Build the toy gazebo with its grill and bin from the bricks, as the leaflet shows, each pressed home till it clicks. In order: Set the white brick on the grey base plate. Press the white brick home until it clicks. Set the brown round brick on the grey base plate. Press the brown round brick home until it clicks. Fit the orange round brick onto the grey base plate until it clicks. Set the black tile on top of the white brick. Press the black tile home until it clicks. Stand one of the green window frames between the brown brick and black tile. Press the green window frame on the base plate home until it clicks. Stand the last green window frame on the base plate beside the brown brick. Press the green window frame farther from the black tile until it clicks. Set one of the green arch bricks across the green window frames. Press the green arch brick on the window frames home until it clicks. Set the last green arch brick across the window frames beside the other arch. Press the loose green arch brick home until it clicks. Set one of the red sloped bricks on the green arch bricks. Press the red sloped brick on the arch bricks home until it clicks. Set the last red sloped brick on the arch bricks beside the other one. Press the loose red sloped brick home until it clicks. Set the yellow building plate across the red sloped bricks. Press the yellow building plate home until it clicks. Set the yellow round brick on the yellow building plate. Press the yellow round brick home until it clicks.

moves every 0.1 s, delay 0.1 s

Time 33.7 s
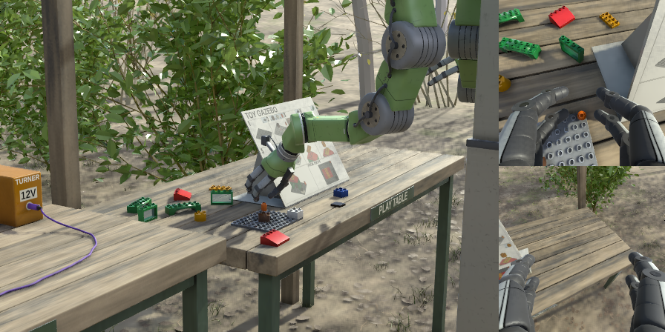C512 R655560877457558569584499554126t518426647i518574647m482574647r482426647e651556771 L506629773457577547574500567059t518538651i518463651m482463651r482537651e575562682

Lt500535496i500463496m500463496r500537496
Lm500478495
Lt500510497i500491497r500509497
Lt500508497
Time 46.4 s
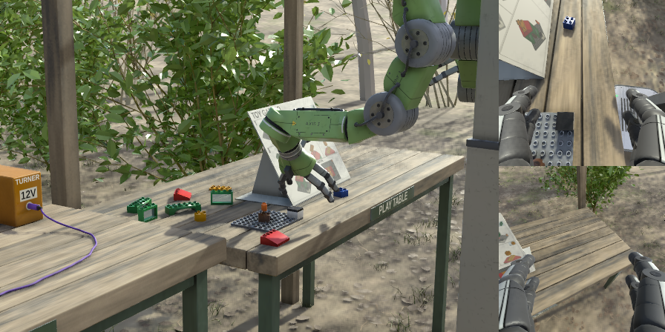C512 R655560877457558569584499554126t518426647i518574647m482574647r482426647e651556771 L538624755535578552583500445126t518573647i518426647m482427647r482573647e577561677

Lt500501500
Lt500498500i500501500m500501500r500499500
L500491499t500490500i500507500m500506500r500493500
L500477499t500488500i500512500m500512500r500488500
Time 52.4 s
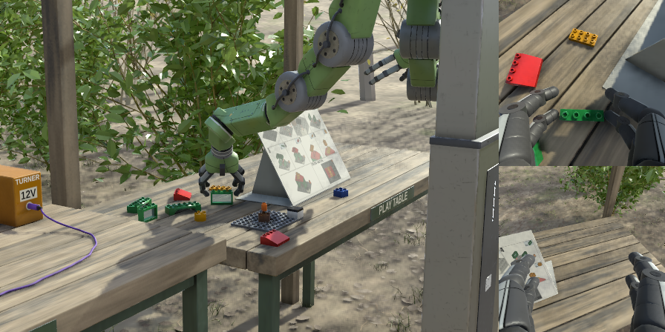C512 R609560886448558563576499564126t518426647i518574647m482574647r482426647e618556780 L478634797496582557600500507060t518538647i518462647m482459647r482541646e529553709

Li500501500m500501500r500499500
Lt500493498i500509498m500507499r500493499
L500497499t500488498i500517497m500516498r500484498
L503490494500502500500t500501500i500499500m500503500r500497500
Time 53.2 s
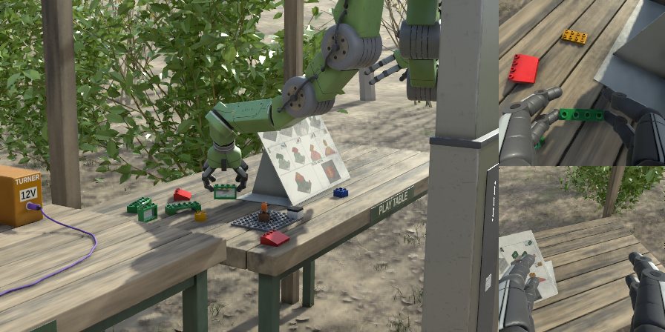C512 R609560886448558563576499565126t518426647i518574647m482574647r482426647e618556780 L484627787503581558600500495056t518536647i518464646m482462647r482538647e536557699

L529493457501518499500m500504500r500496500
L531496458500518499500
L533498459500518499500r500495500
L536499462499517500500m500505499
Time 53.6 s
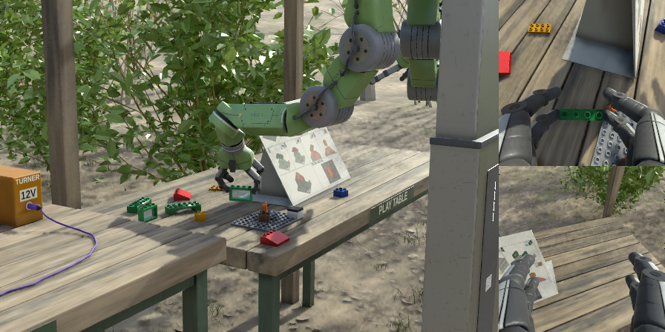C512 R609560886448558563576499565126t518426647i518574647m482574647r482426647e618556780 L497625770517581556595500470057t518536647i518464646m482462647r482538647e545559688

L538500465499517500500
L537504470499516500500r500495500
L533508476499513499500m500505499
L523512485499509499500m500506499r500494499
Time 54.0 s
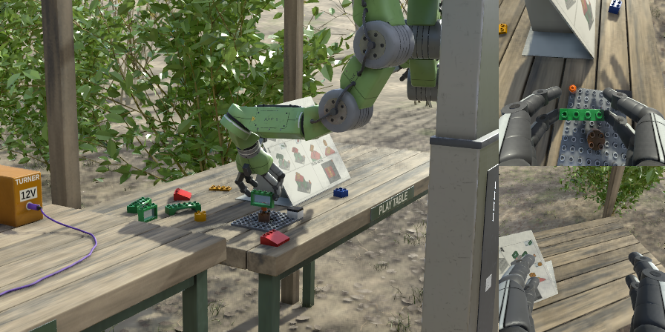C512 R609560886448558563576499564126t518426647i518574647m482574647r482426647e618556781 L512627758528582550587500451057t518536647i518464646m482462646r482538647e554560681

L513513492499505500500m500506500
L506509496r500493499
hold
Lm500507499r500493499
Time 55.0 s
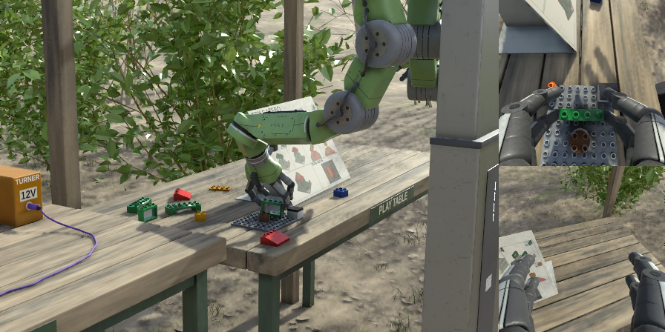C512 R609560886448558563576499564126t518426647i518574647m482574647r482426647e618556781 L515631756531582548584500446057t518536647i518464646m482462647r482538647e555561680

L500503499m500509499r500491499
L500503499
hold
Lm500509499
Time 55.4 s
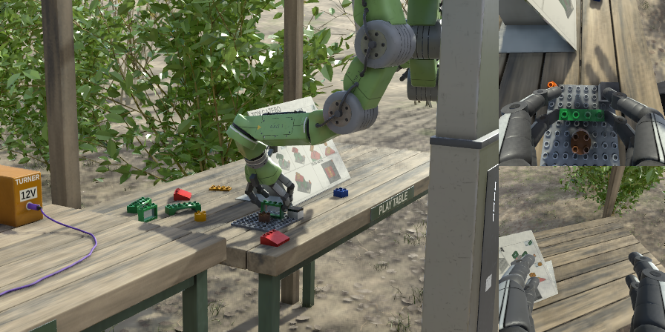C512 R609560886448558563576499564126t518426647i518574647m482574647r482426647e618556781 L515632756531582548584500446057t518536647i518464646m482462647r482538647e555561680

Lr500490499
hold
Lt500503500i500497500m500506499r500493499
Lt500509500i500491500m500499500r500499500
L500500499t500509500i500490500m500497500r500502500
Lm500495500r500504500
Lt500503500m500495500r500505500
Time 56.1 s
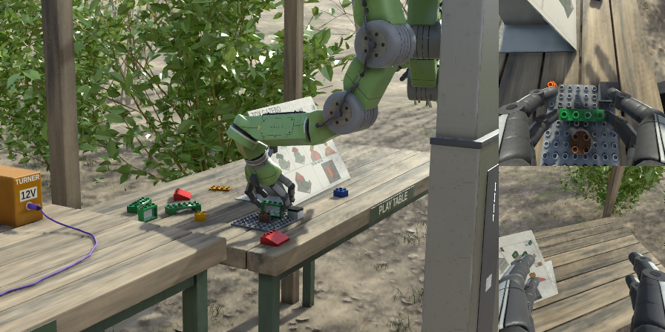C512 R609560886448558563576499564126t518426647i518574647m482574647r482426647e618556781 L515632756531582548584500446073t518545647i518456647m482460646r482539647e555561680

Lm500494500r500506500
hold
L501498499r500503500
L501489499e503501498
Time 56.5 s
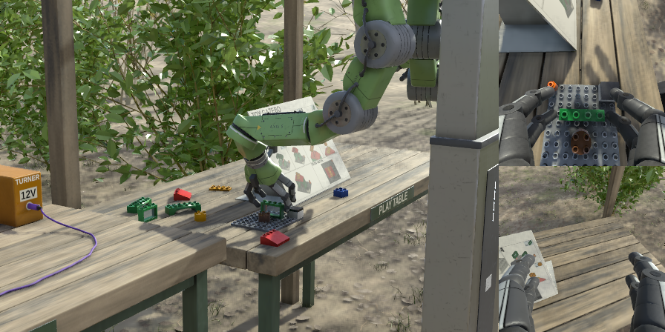C512 R609560886448558563576499564126t518426647i518574647m482574647r482426647e618556781 L515632756531582548584500446077t518546647i518454646m482455646r482545647e555561680

L501481498e504500497
L505480495e508499494
L513486491
L523494486
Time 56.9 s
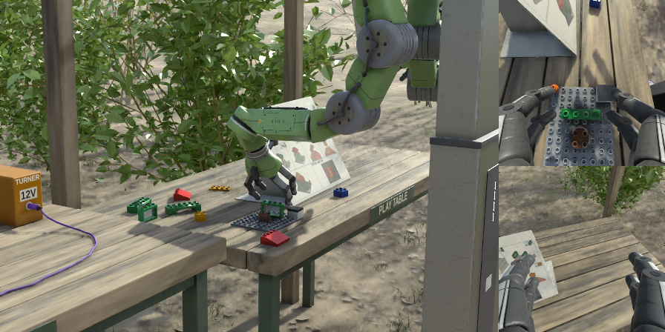C512 R609560886448558563576499565126t518426647i518574647m482574647r482426647e618556781 L516625755530582548584500446077t518547647i518454646m482454646r482546647e559561677

L527500482
L520505486
L509507494
L502510498
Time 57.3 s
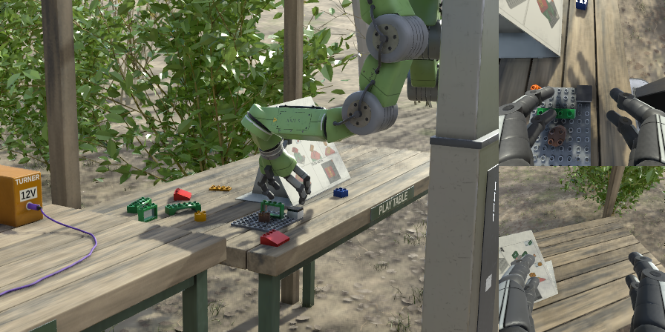C512 R609560886448558563576499564126t518426647i518574647m482574647r482426647e618556781 L525626749530582548584500446077t518547647i518454646m482454646r482546647e565560672

L502512498
L504514497
L505514496m500499501
L506514496m500498502
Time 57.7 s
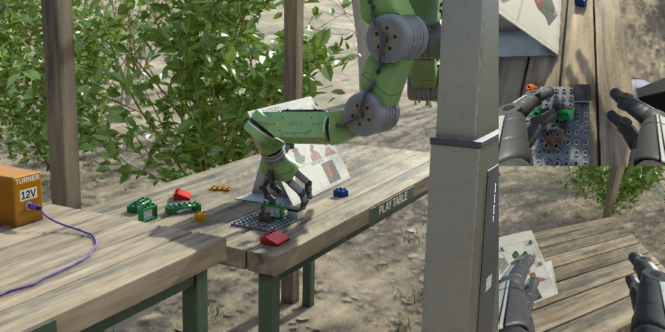C512 R609560886448558563576499564126t518426647i518574647m482574647r482426647e618556781 L525628749529582549584503446077t518547647i518454646m482455645r482546647e566560671

L504512496
L501507498
L498500499m500500503
L498490500m500500503
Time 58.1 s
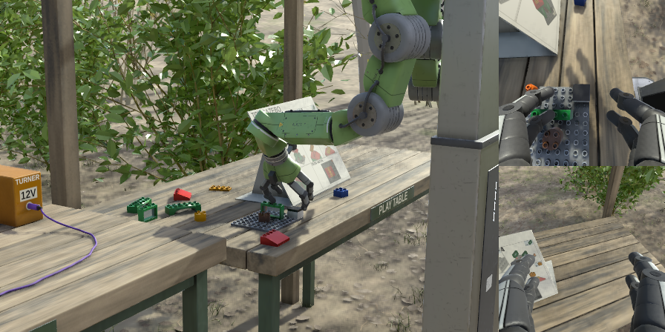C512 R609560886448557563576499564126t518426647i518574647m482574647r482426647e618556781 L526628749528583549584504446077t518547647i518454646m482453645r482546647e566560671

L498482501
L498485500m500501501
L500493499m500501499
hold
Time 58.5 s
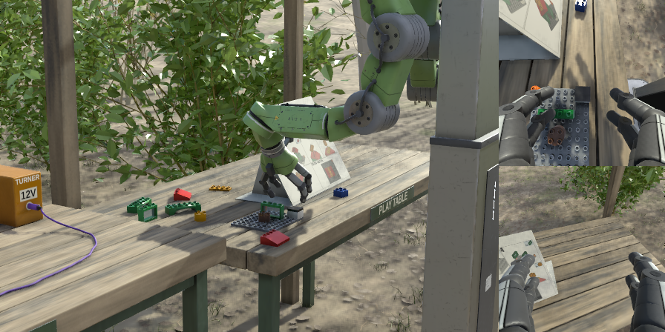C512 R608560886448558563576499565126t518426647i518574647m482574647r482426647e618556781 L525623749530582548584500446077t518547647i518454646m482453648r482546647e566559672

hold
L492492500500497500500
L483486500500494500500
L473485500501488500500
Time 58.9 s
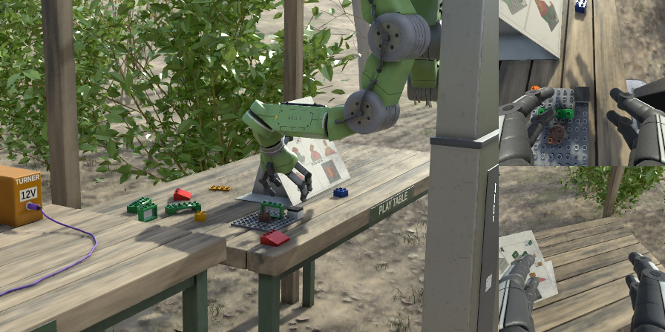C512 R609560886448558563576499564126t518426647i518574647m482574647r482426647e618556781 L523621750529582549586500449077t518547647i518454646m482453647r482546647e565559673

L467489500501484499500
L463493499501481499500
L462496500501481500500
L462497500501481501500
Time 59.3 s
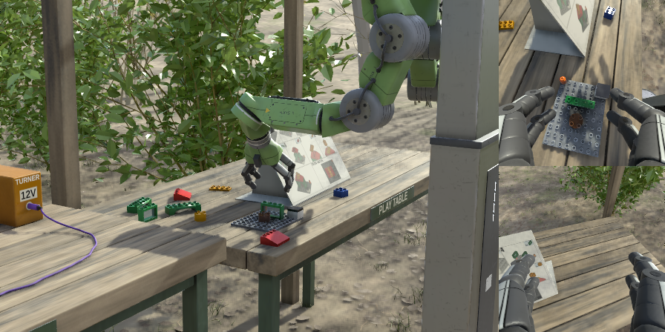C512 R609560886448558563576499564126t518426647i518574647m482574647r482426647e618556781 L509617750518581555595499470077t518547647i518454646m482453647r482546647e562559675

L462498500501481500500
L462499500501480500500
L462499500501480501500
L462499500501481501500
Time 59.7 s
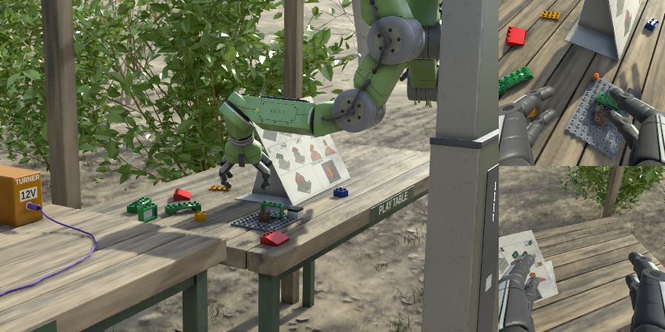C512 R609560886448558563576499564126t518426647i518574647m482574647r482426647e618556781 L492616751503581559600499497077t518547647i518454646m482453647r482546647e558559678

L462499500501481501500
L462500501501480501500
L462501501500481501500
L462501501500481501500
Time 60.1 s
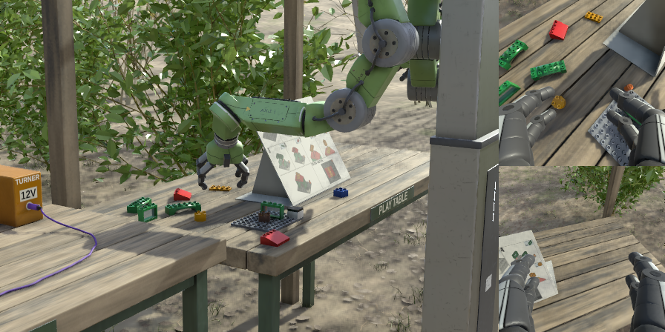C512 R609560886448558563576499565126t518426647i518574647m482574647r482426647e618556781 L476616751486580558597499524077t518547647i518454646m482453647r482546647e552559680

L462500501501480501500
L463501500501480501500
L463501501501481501500
L463502501500481501500
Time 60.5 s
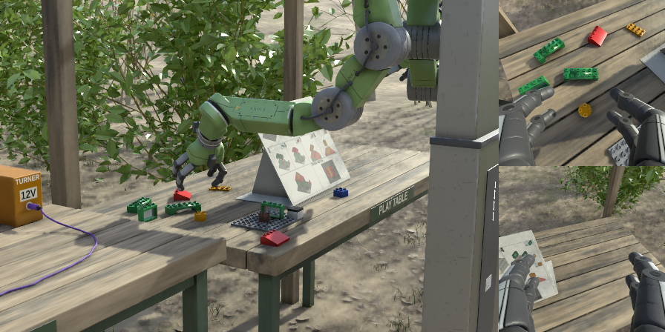C512 R608560886448558563576499565126t518426647i518574647m482574647r482426647e618556781 L459617752470579553587499550077t518547647i518454646m482453647r482546647e545559684

L463502501500481501500
L462502501500480501500
L463503502501480502500
L465503502501482502500
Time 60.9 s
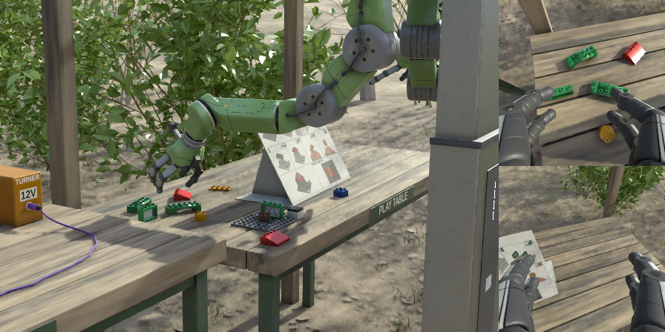C512 R609560886448558563576499564126t518426647i518574647m482574647r482426647e618556781 L443618752456579543570499572077t518547647i518454646m482453647r482546647e536557689

L468505501500484501500
L474506500500487501500
L483507500500491501500
L492504500500495500500
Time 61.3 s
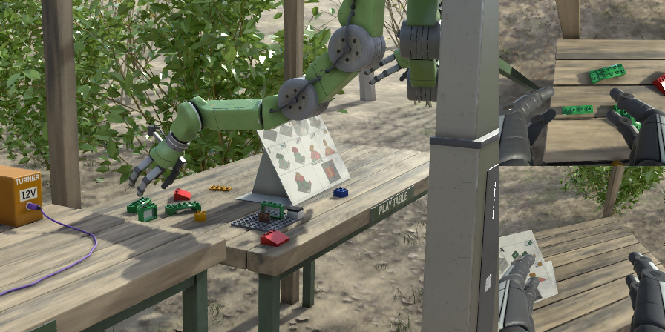C512 R608560886448558563576499564126t518426647i518574647m482574647r482426647e618556781 L430621752447578534553500585077t518547647i518454646m482453647r482546647e528554694

hold
L501500499
hold
L501501499
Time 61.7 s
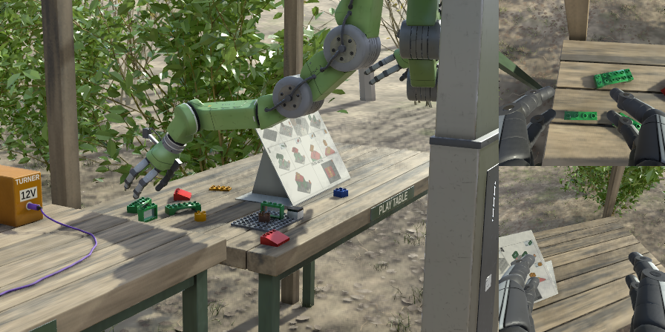C512 R609560886448558563576499564126t518426647i518574647m482574647r482426647e618556781 L428621753446578532551500586077t518547647i518454646m482453647r482546647e527554695

L500508499
L500517498
L500522498
L501523498t500498500i500503500m500502500r500497500
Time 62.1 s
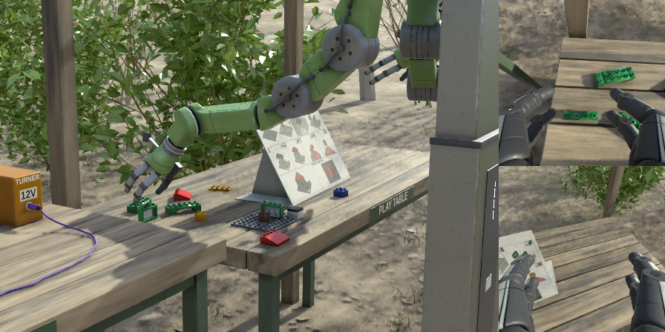C512 R609560886448558563576499564126t518426647i518574647m482574647r482426647e618556781 L428626752446578532551500586077t518547647i518454646m482453647r482546647e526554696

L501519499500500501500t500492500i500505500m500508500r500495500
L501514499t500490500i500505500m500510500r500495500
L501507499t500495500i500505500m500505500r500495500
Lt500497500i500505500m500504500r500495500
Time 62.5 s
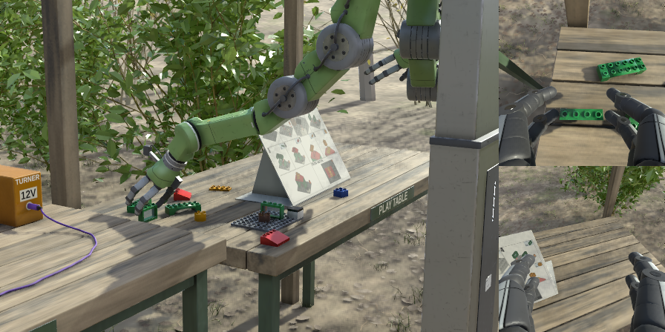C512 R608560886448558563576499564126t518426647i518574647m482574647r482426647e618556781 L428634752446578532551500586064t518538647i518458646m482461647r482542647e524554697

Li500505500
Lt500494499i500507499m500508499r500493499
L501498499t500489498i500515498m500517497r500484498
L504491498500502500500t500501500i500500501m500502500r500497500
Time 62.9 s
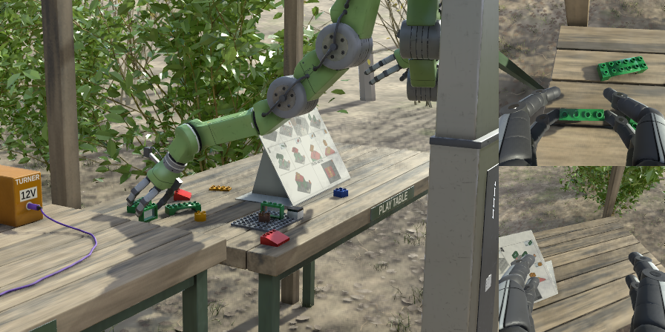C512 R609560886448558563576499564126t518426647i518574647m482574647r482426647e618556781 L429634752446578532551500586053t518534646i518465646m482463647r482539646e524554697

L508482497500506500500i500496501
L516479495500512500500t500506501
L524481494500517500500r500496500
L529486492500519500500
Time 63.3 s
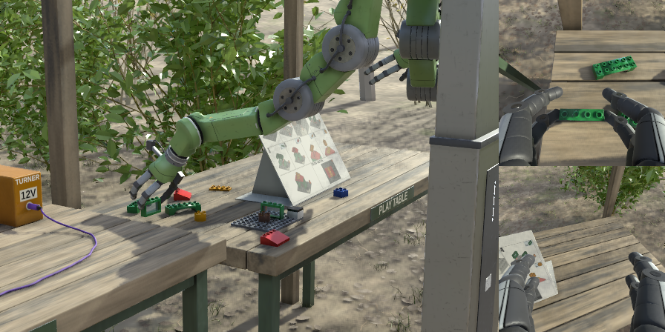C512 R608560886448558563576499565126t518426647i518574647m482574647r482426647e618556781 L433627751450578538561500580056t518536647i518464647m482462647r482539647e531557692

L530490493501520500500m500503499
L531493493501520500500r500495500
Re500499500 L532495493500520500500m500504499e517508488
L532496492500520499500
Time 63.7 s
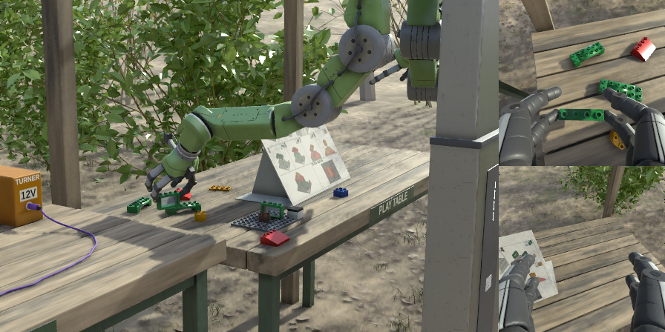C512 R609560886448558563576499564126t518426647i518574647m482574647r482426647e618556781 L446623749462577550580501560057t518536647i518464647m482461646r482538647e540559686

L532498492500521499500m500505500r500495499
L531497492500521500500
L532498493500520500500m500506500
L532499493501520499500r500495499
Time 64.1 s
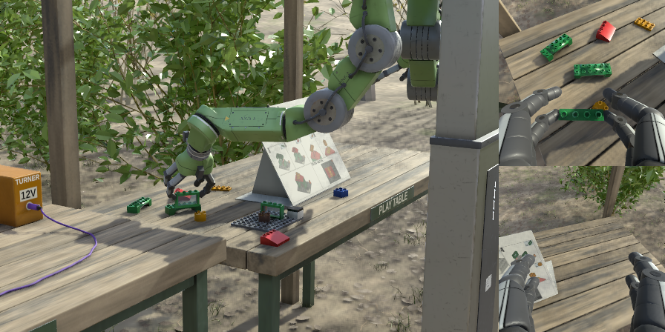C512 R609560886448558563576499564126t518426647i518574647m482574647r482426647e618556781 L460622747478578559594501534057t518536647i518464647m482461647r482537647e546560682

L532500493500520499500m500507499
L532500493500520499500r500494499
L532501493500520500500m500507499
L532502493500520500500
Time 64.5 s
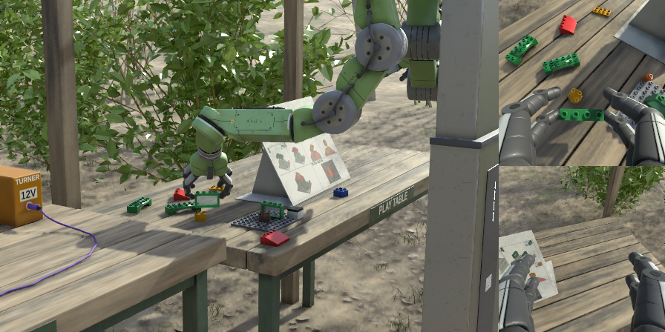C512 R608560886448558563576499564126t518426647i518574647m482574647r482426647e618556780 L474622744495578563600500507057t518536647i518464647m482462647r482538646e549561680

L532502493500520499500m500507499
L532502493500520499500m500508499r500493499
L532503493500520499500
L532504494500520499500r500492499
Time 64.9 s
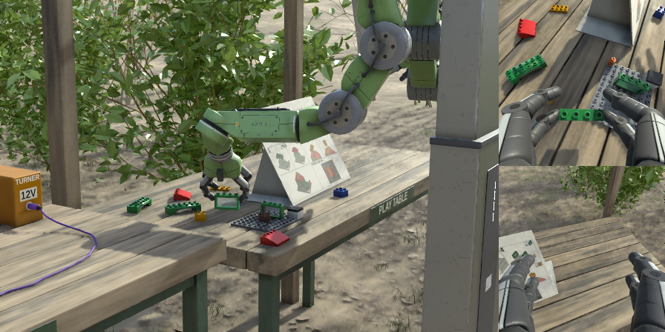C512 R609560886448558563576499564126t518426647i518574647m482574647r482426647e618556780 L488623742513578561598501478057t518536647i518464647m482462646r482538646e552560679

L531506494500520499500
L528509494501519500500m500508499
L524511495501517500500
L517512497500511499500m500509500r500491500
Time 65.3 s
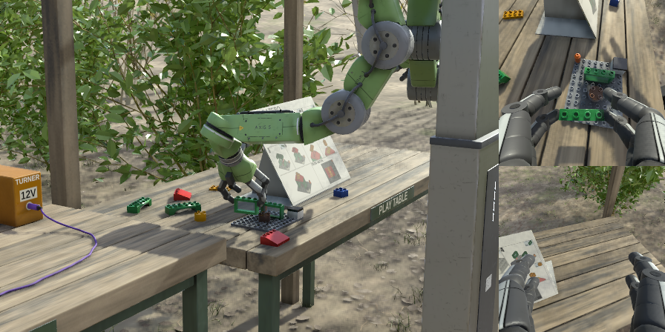C512 R609560886448558563576499564126t518426647i518574647m482574647r482426647e618556780 L500626739529578556588501453057t518536647i518464647m482462646r482538646e553561679

L509512498500506499500
L504508498500503500500m500509499
hold
Lm500510499r500490499
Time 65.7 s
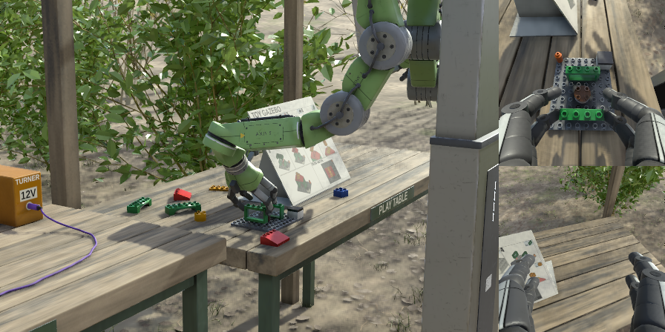C512 R608560886448558563576499564126t518426647i518574647m482574647r482426647e618556780 L504630739534578553583500445057t518536647i518464647m482462647r482538647e552561680

Lm500510499
L501500499r500490498
L501501499m500510498r500489498
L501502498
L500503498
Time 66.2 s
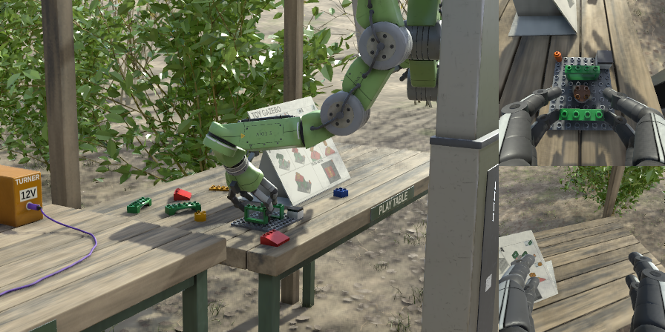C512 R609560886448558563576499564126t518426647i518574647m482574647r482426647e618556780 L504630739534578553584500445057t518536647i518464647m482462647r482538647e552561679

L500504499
L500503499m500511498r500489498
L501503499
hold
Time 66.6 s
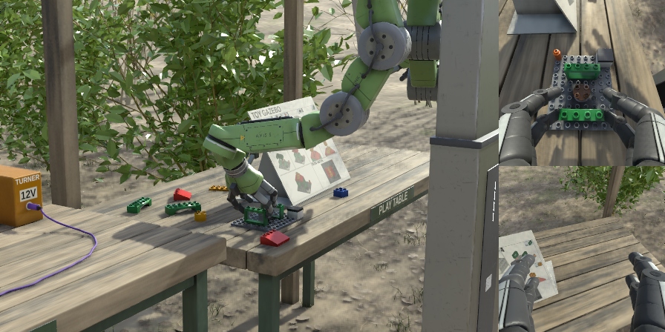C512 R609560886448558563576499564126t518426647i518574647m482574647r482426647e618556780 L504632739534578553584501445057t518536647i518464647m482463646r482537646e552561680

hold
Lr500488499
Lm500512499
Lt500503500i500497500m500509499r500491499
L500501499t500509500i500491500m500502500r500498500
L500500499t500509500i500490500m500499500r500501500
Li500493500m500498501r500502500
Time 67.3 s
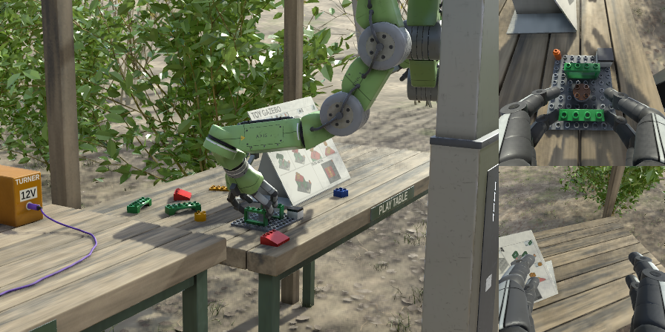C512 R609560886448558563576499564126t518426647i518574647m482574647r482426647e618556780 L504632739534578553584501445067t518542647i518459647m482462646r482538646e552562680

Lt500503500m500497501r500503500
Lm500496500r500504500
Lm500495500r500506500
Li500499500m500494500r500506500
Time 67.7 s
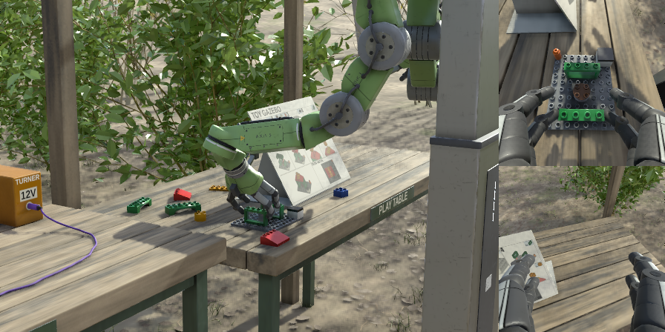C512 R608560886448558563576499564126t518426647i518574647m482574647r482426647e618556780 L504632739534578553584500445076t518546647i518454647m482458647r482542646e552562680

Lt500504500i500496500m500493500r500507500
hold
hold
hold
